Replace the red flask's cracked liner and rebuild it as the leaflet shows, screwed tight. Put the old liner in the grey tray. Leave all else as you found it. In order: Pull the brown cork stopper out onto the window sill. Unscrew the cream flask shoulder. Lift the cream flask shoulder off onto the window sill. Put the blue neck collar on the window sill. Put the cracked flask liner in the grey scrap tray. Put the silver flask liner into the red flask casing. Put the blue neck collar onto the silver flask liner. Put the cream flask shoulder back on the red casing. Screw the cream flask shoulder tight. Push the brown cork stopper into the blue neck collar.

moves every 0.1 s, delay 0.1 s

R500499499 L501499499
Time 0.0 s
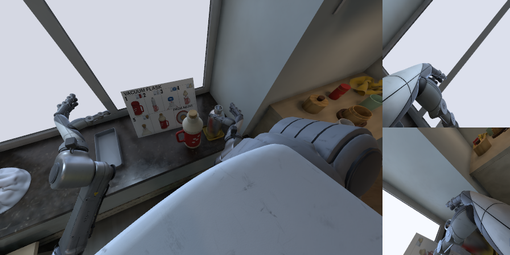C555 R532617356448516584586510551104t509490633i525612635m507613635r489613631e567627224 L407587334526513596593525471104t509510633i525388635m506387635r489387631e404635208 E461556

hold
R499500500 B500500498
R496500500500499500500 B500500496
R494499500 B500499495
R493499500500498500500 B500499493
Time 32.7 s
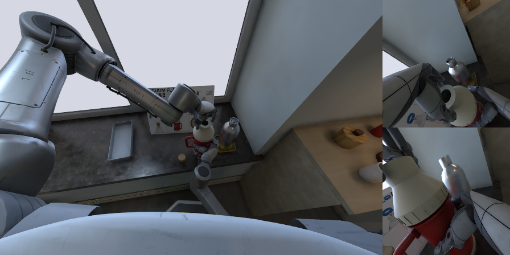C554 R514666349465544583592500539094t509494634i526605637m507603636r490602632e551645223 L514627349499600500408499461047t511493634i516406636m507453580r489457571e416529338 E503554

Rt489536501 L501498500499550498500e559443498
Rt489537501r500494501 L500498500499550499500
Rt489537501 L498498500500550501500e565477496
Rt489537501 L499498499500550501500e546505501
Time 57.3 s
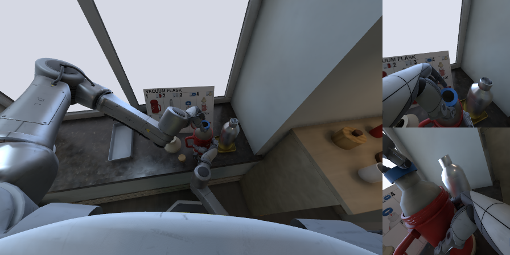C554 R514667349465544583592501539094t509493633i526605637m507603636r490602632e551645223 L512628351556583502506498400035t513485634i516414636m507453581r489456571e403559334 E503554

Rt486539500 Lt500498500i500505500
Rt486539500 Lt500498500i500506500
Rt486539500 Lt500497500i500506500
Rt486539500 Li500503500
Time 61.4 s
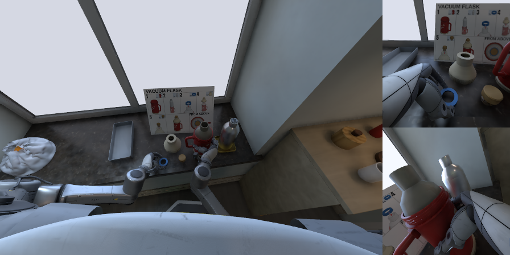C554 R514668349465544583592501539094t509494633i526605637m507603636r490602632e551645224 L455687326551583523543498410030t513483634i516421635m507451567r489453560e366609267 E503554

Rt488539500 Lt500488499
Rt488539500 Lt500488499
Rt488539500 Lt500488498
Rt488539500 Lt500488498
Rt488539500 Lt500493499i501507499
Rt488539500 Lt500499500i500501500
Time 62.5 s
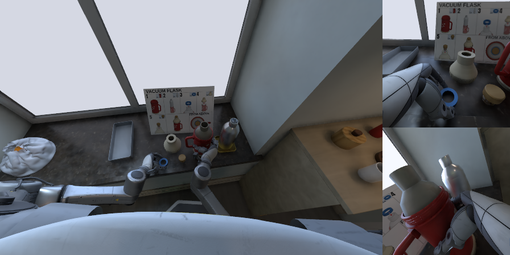C554 R514668349465544583592501539094t509494633i526605637m507603636r490602632e551645224 L455687326551583524545498411034t513485634i516419635m507451567r489453560e367610266 E503554

Rt488539500 L501499499500499500500t499506500i500491500m500501505r500502504
Rt488539500i499488502 L501495499t499509500i500488500m500501506r500501505
Rt488539500 L500485499t498509500i500487500m500500506r500501506
Rt488539500 L502474500t499506500i500492500m500500507r500501506e493490505
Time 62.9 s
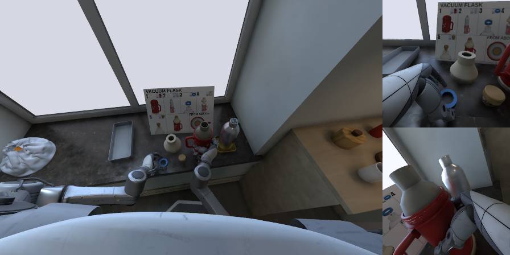C554 R514668349465544583592501539094t509494633i526605637m507603636r490602632e551645224 L455686326550583524546498411043t512491634i516411635m507452571r489455563e367610266 E503554

Rt488539500 L507465502500501500500t500502500m500500506r500501505e494488510
Rt488539500 L514461506500503500500t500499500m500501505r500502504e497489515
Rt488539500 L524462510500506500500e503493523
Rt488539500 L531464513501508500500e509496529
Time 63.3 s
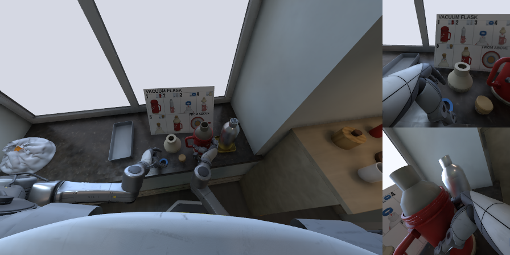C554 R514668349465544583592500539094t509494633i525605637m507603636r490602632e552645224 L460670328551583523544498410052t511496634i516403635m507453579r489456570e365605273 E503554

Rt488539500 L534464514501508500500r500500501e513497532
Rt488539500 L535464514500508500500e515496534
Rt488539500 L534464514500509501500e516494535
Rt488539500 L534464514501509500500e518492536
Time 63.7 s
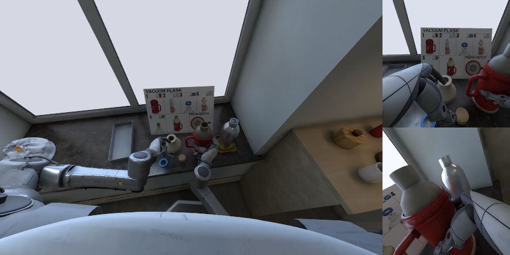C554 R514667349465544583592500539094t509494633i525605637m507603636r490602632e551645224 L474655334553583517532498405051t511495634i516403635m507453580r489457571e371603287 E503554

Rt488539500 L534464514501508500500e519490537
Rt488539500 L535465514500508500500m500500501e521488537
Rt488539500 L535464515500509500500e522486536
Rt488539500 L534464515501509500500e523483536
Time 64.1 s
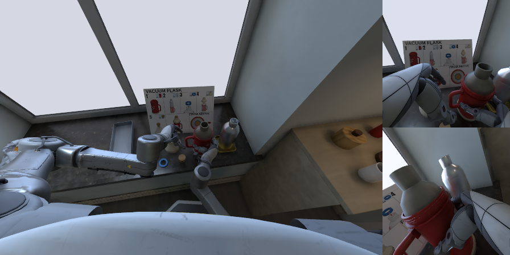C554 R514668349465544583592500539094t509494633i525605637m507603636r490602632e551645224 L489640341555583510520499402051t511495634i516403635m507453580r489457572e380598303 E503554

Rt488539500 L534464514501508500500e524480536
Rt488539500 L533465514500508500500
Rt488539500 L532466513500508500500
Rt488539500 L528473511501507500500
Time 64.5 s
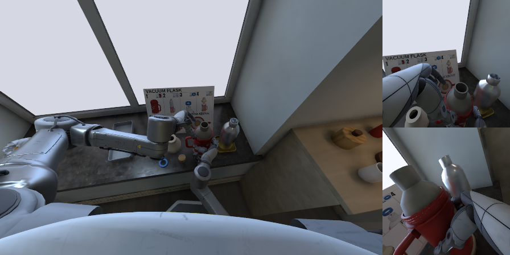C554 R514667349465544583592500539094t509494633i525605637m507603636r490602632e551645224 L504625347556583503507499400051t511495634i516403635m507453581r489457572e391590318 E503554

Rt488539500 L519487507501504500500
Rt488539500 L511499503500502500500
Rt488539500 L505501502500501500500
Rt488539500 L502500500e500497502
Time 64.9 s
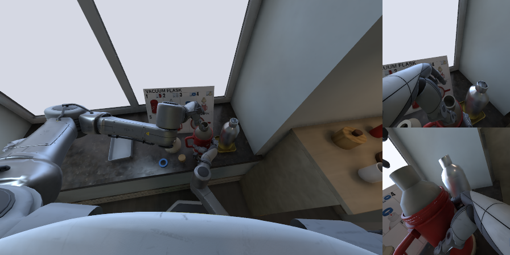C554 R514667349465544583592500539094t509494633i525605637m507603636r490602632e551645224 L511620350555583500501500400051t511495634i516403635m507453581r489457572e395588321 E503554

Rt488539500
Rt487539500
Rt487539500
Rt487539500
Rt487539500 Li500499500
Rt487539500 Lt500503500i502496500m499500508
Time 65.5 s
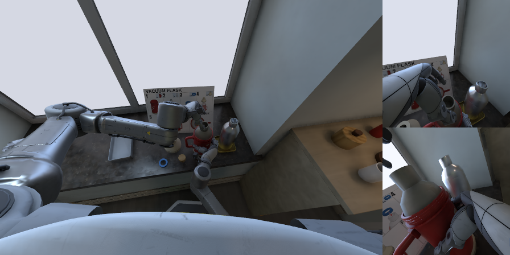C554 R514667349465544583592500539094t509494633i525605637m507603636r490602632e551645224 L511620350556583500501500400051t511495634i516403635m507453581r489457572e395587322 E503554

Rt487539500 Lt499508501i505491501m498491530
Rt487539500 Lt498512500i506488500m498464549
Rt487539500 Lt498511499i507490499m500438544
Rt487540500 Li505494499m502451525
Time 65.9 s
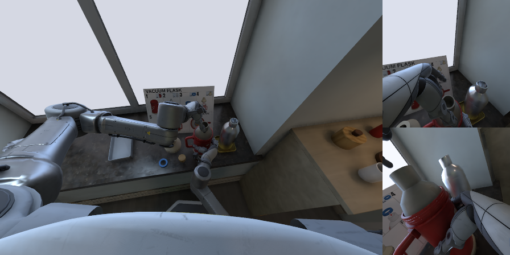C554 R514667349465544583592500539094t509494633i525605637m507603636r490602632e551645224 L511620350556583500501500400085t509507634i522391636m505421630r489457572e395587322 E503554

Rt487540500 Lm502470504
Rt487540500 Lm501487500
Rt487539500 Lt500501500
Rt487539500 L501502499t500497500i500504500m500505500
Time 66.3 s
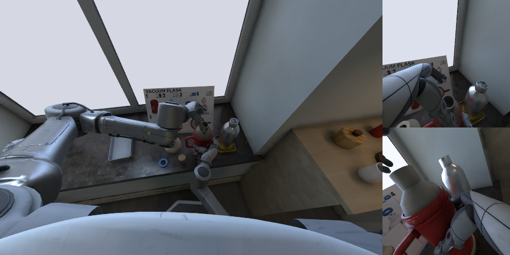C554 R514667349465544583592500539094t509494633i525605637m507603636r490602632e551645224 L511620350556583500501500400104t509510633i525388635m507388636r489457572e395587322 E503554

Rt487539500 L500509500t501493501i500508501m500511500
Rt487540500 L500515500t502490501i500510501m500511500
Rt487540500 L500517499t501491501i500510500m500509500
Rt487540500 L500517499i500510500m500509500
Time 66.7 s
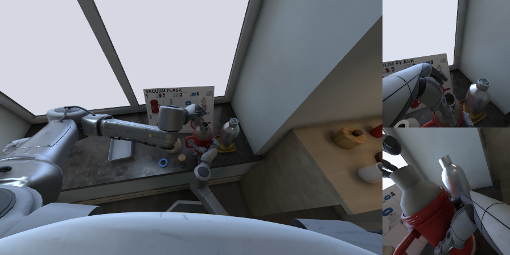C554 R514667349465544583592500539094t509494633i525605637m507603636r490602632e551645224 L511626350555583500501500400085t510501635i525399636m507400636r489457572e395591320 E503554

Rt487540500 L500515499i500510500m500510500
Rt487539500 L500512499t500498498i500504500m500505500e499505496
Rt487540500 Lt501495499i500504500m500504500
Rt487539500 L500501499t501492500i500503500
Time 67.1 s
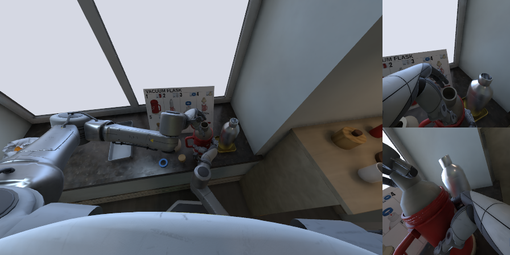C554 R514668349465544583592500539094t509494633i525605637m507603636r490602632e551645224 L511632350556583500501500400073t511497634i525407636m507409636r489457572e395594318 E503554

Rt487540500 Lt501495500i500499500m500501500
Rt487540500 Lt500497500i500502499m500503499r500500499
Rt487540500 Lt500501500i501500500m500501500r499500500
Rt487540500 Lt500498500i500503500r499500500
Rt487540500 Lt501496500i500505500m500503500r500500501
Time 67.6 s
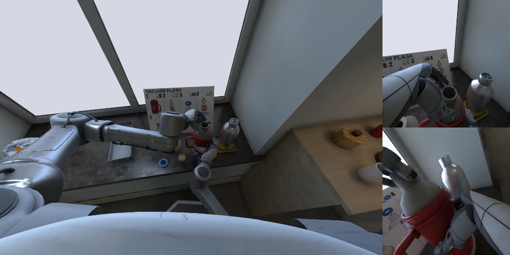C554 R514668349465544583592500539094t509494633i525605637m507603636r490602632e551645224 L511632350556583500501500400065t512491634i526409636m507411635r489457571e395594318 E503554

Rt487540500 Lm500505500r501500500
Rt487540499 Lt501496500i500505500m500505500
Rt487540499 Lt501496500i500505500m500505500
Rt487540499 Lt501496500i500505500m500505500
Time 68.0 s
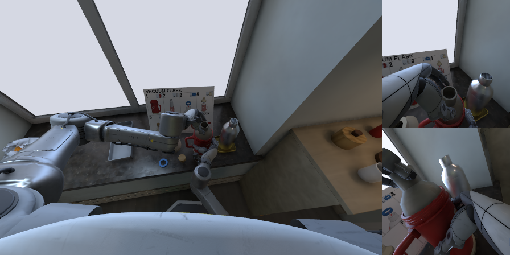C554 R514668349465544583592500539094t509494633i525605637m507603636r490602632e551645224 L511632350556583500501500400053t513486634i525416635m507417635r490457571e395594318 E503554

Rt486539499 L501499499t501496500i500505500m500505500
Rt486539499i500488502 Lt501496500i500505500m500505500
Rt486540500 Lt501496500i500505500m500505500
Rt486540500 Lt501496500i500505500m500505500
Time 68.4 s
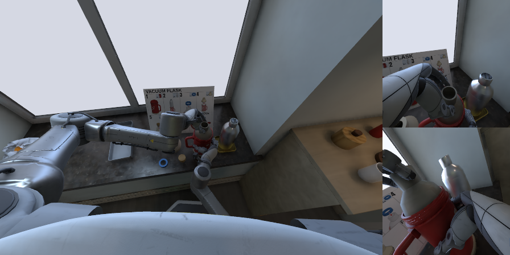C554 R514668349465544583592500539094t509494633i525605637m507603636r490602632e551645224 L511632350556583500501500400043t513482634i525422635m507422635r490457571e395594318 E503554

Rt486540500 Lt501496500i500505500m500505500
Rt486540499 Lt501495500i500505500m500505500
Rt486540499 Lt500496499i500502499m500501499
Rt486540499 Lt501488498i499505499m500504498r500500498
Rt486540499 Lt501481496i499508498m500508497r500500497
Rt486540499 Lt501480496i499510498m500509497r500500497
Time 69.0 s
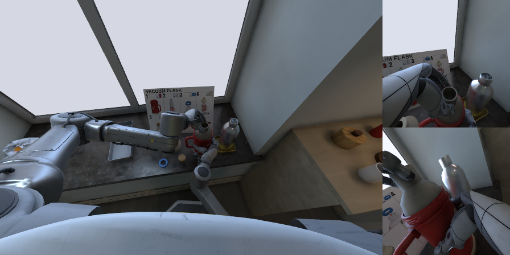C554 R514668349465544583592500539094t509494633i526605637m507603636r490602632e551645224 L511632350556583500501500400036t514478634i525425635m507426635r490457570e395594318 E503554

Rt486540499 Lt501480496i499512498m500511497r500500497
Rt486540499 Lt501480495i499512497r500500497
Rt486540499 Lt501480495r500500497
Rt486540499 Lt501479495r500500497
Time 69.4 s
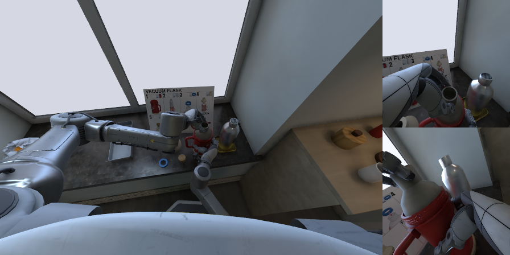C554 R514668349465544583592500539094t509494633i526605637m507603636r490602632e551645224 L511632350556583500501500400035t514477634i526426636m507427635r490457566e395594318 E503554

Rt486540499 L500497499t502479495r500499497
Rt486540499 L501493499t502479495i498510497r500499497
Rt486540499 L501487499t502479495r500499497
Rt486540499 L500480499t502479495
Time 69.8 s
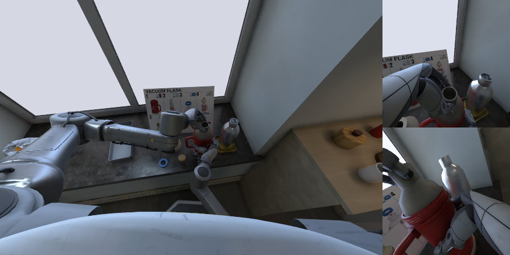C554 R514668349465544583592500539094t509494633i526605637m507603636r490602632e551645223 L511630350556583500501500400035t514477634i526426635m507427635r490456563e395593318 E503554

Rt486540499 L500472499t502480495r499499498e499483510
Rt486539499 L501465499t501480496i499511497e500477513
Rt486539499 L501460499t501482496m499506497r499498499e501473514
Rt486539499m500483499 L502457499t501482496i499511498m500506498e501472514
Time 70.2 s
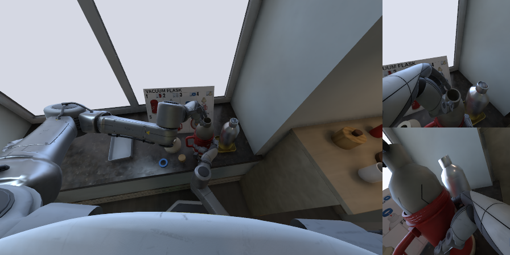C554 R514667349465544583592501539094t509494633i526606636m507604636r489603632e551645223 L511615350556583501501500400010t517462631i525435633m507435633r489454560e395584323 E503554

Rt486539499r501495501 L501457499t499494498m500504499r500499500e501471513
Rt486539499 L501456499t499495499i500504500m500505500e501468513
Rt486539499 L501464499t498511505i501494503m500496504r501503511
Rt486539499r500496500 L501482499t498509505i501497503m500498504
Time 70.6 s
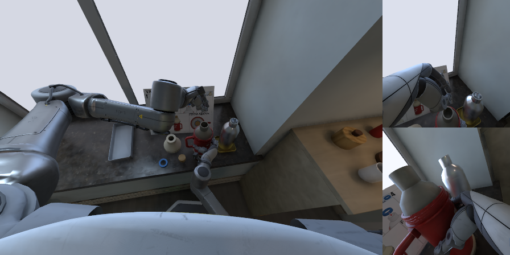C554 R514667349465544583592501539094t509494633i526606636m507604636r490603633e551645224 L511599350556583501501500400000t518456630i524439633m506440632r489453560e396574328 E503554

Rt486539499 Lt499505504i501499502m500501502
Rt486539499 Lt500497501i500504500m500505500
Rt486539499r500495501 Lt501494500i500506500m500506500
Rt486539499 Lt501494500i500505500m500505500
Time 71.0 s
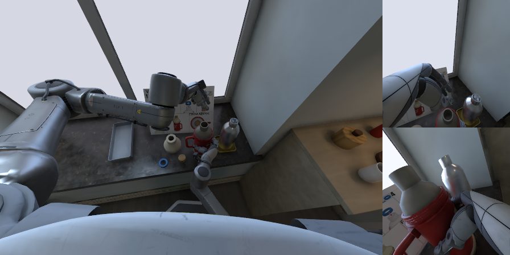C554 R514667349465544583592501539094t509494633i526606636m507604636r490603632e551645223 L511597350556583500501500400007t516462635i525438635m507440635r490456571e396570329 E503554

Rt486539499 Lt501495500i500505500m500505500
Rt486539499r500496500 L500502499t500503500i500497500m500494500
Rt486539499 L500509499t499508500i500492500m500489500
Rt486539499 L501515499t498512500i500488500m500486500
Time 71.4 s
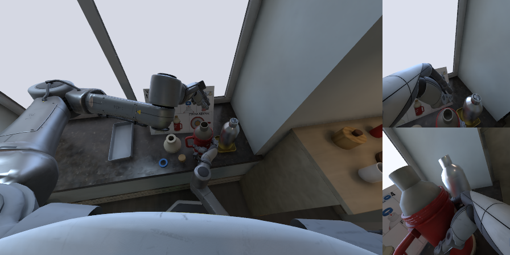C554 R514667349465544583592501539094t509494633i526606636m507604636r490603633e551645223 L511598350556583500501500400002t517459634i525440636m507441635r490456571e396571329 E503554

Rt486539499r500495501 L501518499t498512500i500488500m500488500
Rt486539499 L500518499t498511500i500488500m500489500
Rt486539499 L500518499t498511500i500489500m500489500
Rt486539499r501496500 L501518500t498511500i500489500m500489500e499511495
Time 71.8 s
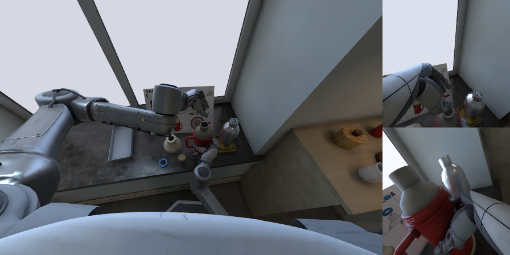C554 R514667349465544583592501539094t509494633i526606636m507604636r490603633e551645223 L511606350555583500501500400032t515473634i525425636m507425635r490456571e396577327 E503554

Rt486539499 L501518500t498511500i500489500m500489500e499511495
Rt486539499 L501518499t498511499i500489500m500489500e499511495
Rt486539499r500495501 L500518499t498511499i500489500m500489500
Rt486539499 L500517499
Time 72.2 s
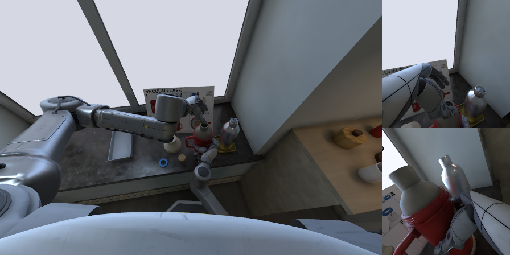C554 R514667349465544583592501539094t509494633i526606636m507604636r490603632e551645223 L511614351555583500501500400059t513486634i525411636m507411635r490456571e395582324 E503554

Rt486539499 L500515499
Rt486539499r500496500 L500512499
Rt486539499 L501506499
Rt486539499 L501502499
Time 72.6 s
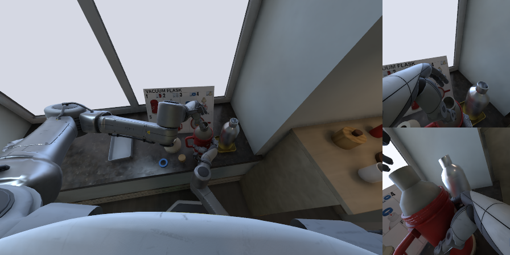C554 R514667349465544583592501539094t509494633i526606636m507604636r490603633e551645223 L511621351556583500501500400070t512492634i526406636m507406635r490456571e395587322 E503554

Rt486539499r500495501
Rt486539499
Rt486539499
Rt486539499r501496500
Rt486539499 L500502499t501496500i500502500m500503500
Rt486539499 L500509499t501495500i500504500m500505500
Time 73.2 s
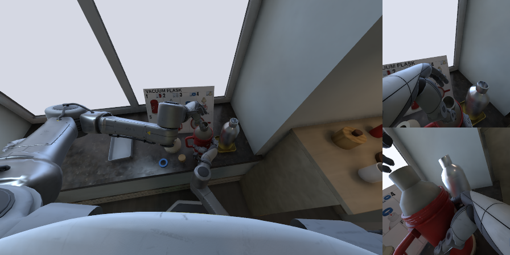C554 R514667349465544583592501539094t509494633i526606636m507604636r490603632e551645224 L511621351556583500501500400070t512492634i526406636m507406635r490456571e395588321 E503554

Rt486539499r500495501 L501514499i500504500
Rt486539499 L501516499t500496500i500501500m500501500e500509495
Rt486539499 L500517498t500491500i500503500m500503499r500500499e499508495
Rt486539499r500496500 L500515499t500500501i500500499m500501500r500500501
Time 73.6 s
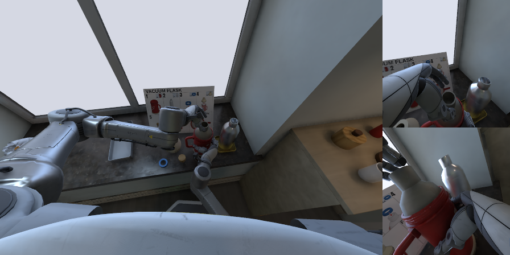C554 R514667349465544583592501539094t509494633i526606636m507604636r490603633e551645224 L511629351556583500501500400059t513485634i525410636m507410635r489456571e395592319 E503554

Rt486539499 L500512499t500502500i500501500
Rt486539499 Lr500500501
Rt486539499r500495501
Rt486539499
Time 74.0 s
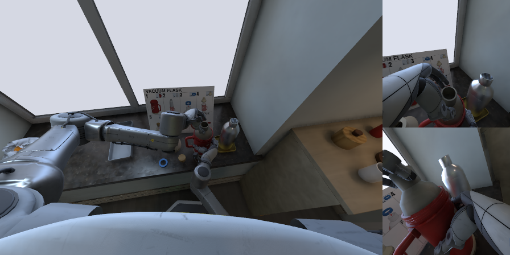C554 R514667349465544583592501539094t509494633i526606636m507604636r490603633e551645224 L511632351556583500501500400060t512487634i525410636m507411635r489456572e395594318 E503554

Rt486539499
Rt486539499r501496500 Lt500497500i500503500m500503500
Rt486539499 Lt501495500i500505500m500505500
Rt486539499 Lt501495500m500505500
Rt486539499 Lt501495500i500505500m500505500
Rt486539499r500495501 Li500505500m500505500
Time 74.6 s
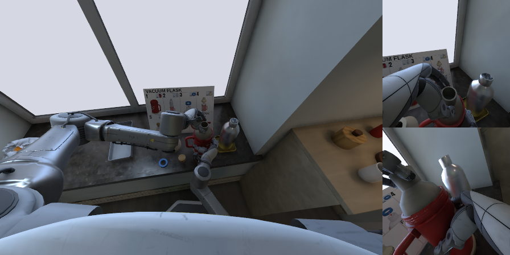C554 R514667349465544583592501539094t509494633i526606636m507604636r490603632e551645224 L511632351556583500501500400051t513483634i525415636m507416635r489456572e395594318 E503554

Rt486539499 Lt501497501i500505500m500505500
Rt486539499 Lt500497501i500506500m500505500
Rt486539499r500496500 Lt501496500i500506500m500505500
Rt486539499 Lt501495500i500506500m500505500
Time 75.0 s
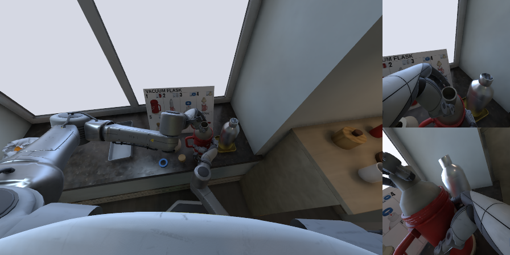C554 R514667349465544583592501539094t509494633i526606636m507604636r490603633e551645224 L511632351556583500501500400041t514479635i525422636m507422635r489456572e395594318 E503554

Rt486539499 Lt500499500i500506500m500505500
Rt486539499r500495501 Lt500499500i500501500m500501500
Rt486539499 L501500499t501490498i499504499m500503499r500500499
Rt486539499 Lt502479495i499508497m500507497r500500497
Rt486539499r501496500 Lt503472492i499513496m500512495
Rt486539499 Lt502474493r500500497
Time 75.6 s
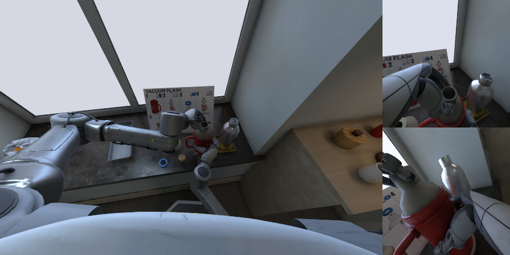C554 R514667349465544583592501539094t509494633i526606636m507604636r490603633e551645224 L511632351556583500501500400036t514477634i525425636m507425635r489456571e395594318 E503554

Rt486539499 Lt502474493i498514497m500513496r500500497
R500499499t486539499 Lt502474493r500500497
Rt486539499r500495501 Lt502474493m499512496r500500497
Rt486539499 Lt502474493r500500497
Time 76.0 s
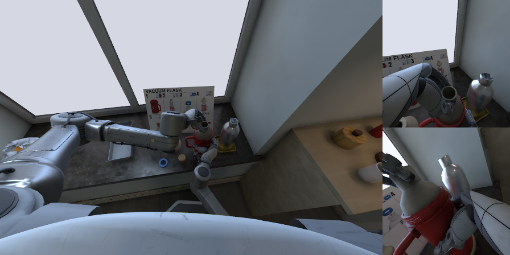C554 R514667349465544583592501539094t509494633i526606636m507604636r490603632e551645224 L511632351556583500501500400035t514477634i526425636m507426635r490456566e395594318 E503554

Rt486539499 L500498499t502473493i498514496r500499497
Rt486539499r500496500 L500495499t502474493r500499497
Rt486539499 L501490499t502473493r500499497
Rt486539499 L501485499t502473493
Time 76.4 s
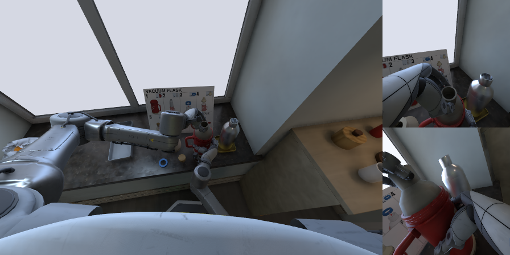C554 R514667349465544583592501539094t509494633i526606636m507604636r490603633e551645223 L511631351555583500501500400035t514477634i526425636m506426635r489455562e395594318 E503554

Rt486539499r500495501 L500479499t502473493r499499498e499487507
Rt486539499 L500473499t502473493r499498499e499482510
Rt486539499 L501469499t502473493e500480511
Rt486539499r500496500 L501468499t502473493e500479511
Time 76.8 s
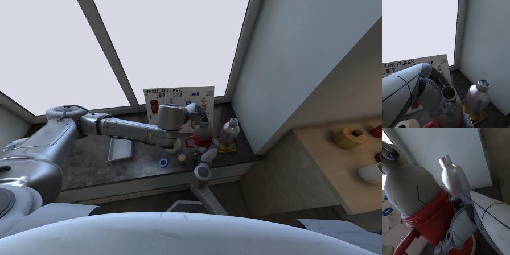C554 R514667349465544583592500539094t509494633i526606636m507604636r490603633e551645223 L511621351556583500501500400035t514477634i526425636m506426635r489454560e395589321 E503554

Rt486539499 L500467499t502473493e500479510
Rt486539499 L500469499t502473493e500480509
Rt486539499r500495501 L500472499t502473493e500481508
Rt486539499 L501477499t502473493e500484507
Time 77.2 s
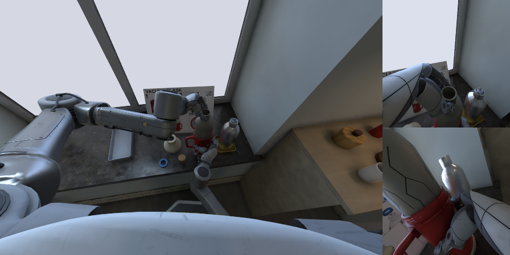C554 R514667349465544583592500539094t509494633i526606636m507604636r490603632e551645223 L511607351556583500501500400035t514477634i526425636m506426635r489453560e395578326 E503554

Rt486539499 L501483499t502473493
Rt486539499r500496500 L500488499t502473493
Rt486539499 L500492499t502473493
Rt486539499 Lt502473493
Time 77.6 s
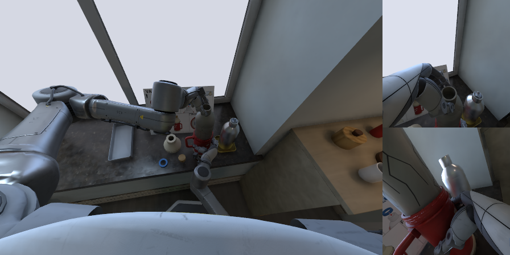C554 R514667349465544583592501539094t509494633i526606636m507604636r490603633e551645223 L511602351556583500501500400035t514477634i526425636m506426635r489453560e396575327 E503554

Rt486539499r500495501 Lt502473493
Rt486539499 Lt502473493
Rt486539499 Lt502473493
Rt486539499r500496500 L500497499t502473493
Rt486539499 L500493499t502473493
Rt486539499 L501488499t502473493
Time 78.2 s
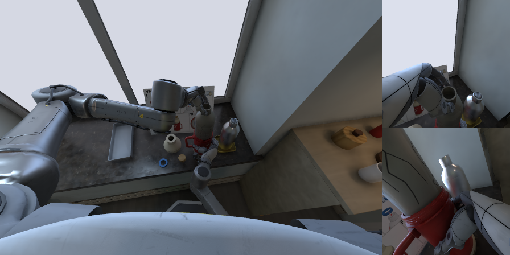C554 R514667349465544583592500539094t509494633i526606636m507604636r490603632e551645223 L511601351556583500501500400035t514477634i526425636m506426635r489453560e396574328 E503554

Rt486539499r500495501 L501481499t502473493
Rt486539499 L500474499t502473493
Rt486539499 L499468499t502473493e498475506
Rt486539499r501496500 L497463500t502473493e497470505
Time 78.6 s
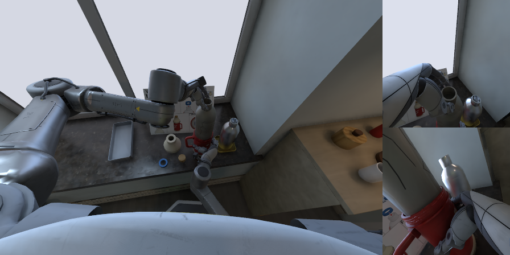C554 R514667349465544583592501539094t509494633i526606636m507604636r490603633e551645223 L511591351556583500501500400035t514477634i526425636m506426635r489453560e396566330 E503554

Rt486539499 L492462501500498500500t501473493e494469503
Rt486539499 L485465504500496500500t501474493e489471499
Rt486539499 L477473506500495500500t501474493e483477493
Rt486539499r500495501 L470482509501493500500t501473493e475486487
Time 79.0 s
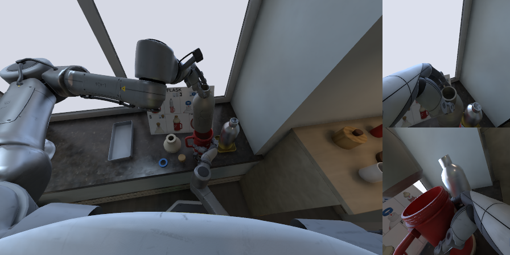C554 R513667349465544583592501539094t509494633i526606636m508604636r490603632e551645223 L504576353556583503506500400035t514477634i526425635m506426635r489453560e391554329 E503554

Rt487539499 L463493512501491500500t501473493e471494482
Rt487539499 L459503513500490500500t501473493m500512496e468499478
Rt487539499r500496500 L456511514500490500500t501473493
Rt487539499 L455514515500490501500t501473493
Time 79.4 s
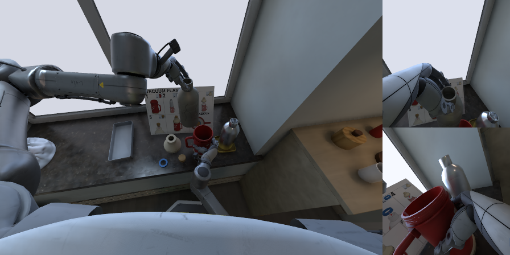C554 R514667349465544583592500539094t509494633i526606636m508604636r490603633e551645223 L487578359555583511520500402035t514477634i526425636m506426635r489453560e377554320 E503554

Rt487539499 L455516514500489501500t501473493
Rt487539499i499488502r500495501 L455516513500489500500t501473493e472503471
Rt487539499 L455516512500489500500t501473493e473501470
Rt487539499 L455516510500488500500t501473493e476500471
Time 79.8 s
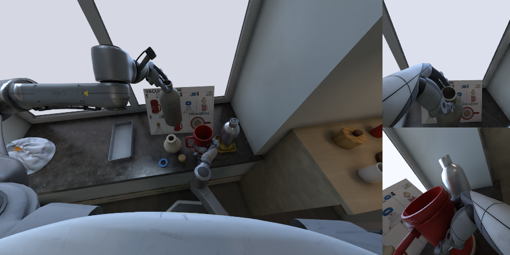C554 R514667349465544583592500539094t509494633i526606636m508604636r490603633e551645223 L466585366552583520536500407035t514477634i526426635m506426635r489453560e364555306 E503554

Rt487539499r500496500 L454517508501488501500t501473493
Rt487539499 L454517505501489501500t501473493
Rt487539499 L453516502500489500500t501473493
Rt487539499r500495501 L453516499500489500500t501473493
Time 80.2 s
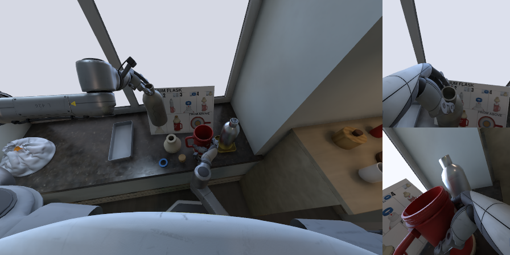C554 R514667349465544583592500539094t509494633i526606636m507604636r490603632e552645223 L445593370548583529552500414035t514477634i526426635m506426635r489453560e355555292 E503554

Rt487539499 L454516496500489501500t501473492e483492468
Rt487539499 L454516493500489500500t501473492e485489468
Rt487539499r500496500 L454516491500489500500t501473493e486486469
Rt487539499 L453516490500489501500t501473493e488486470
